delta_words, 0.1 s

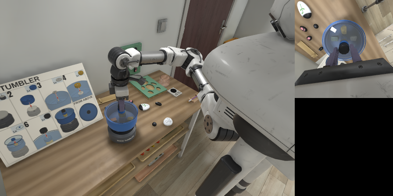R -78 478 524, 0 100 0, 26 0 -97, 36. Base. Camera 671, 5 63 77, 100 -8 0

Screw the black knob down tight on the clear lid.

R right 0 tipaway 0 close 35 B500500500
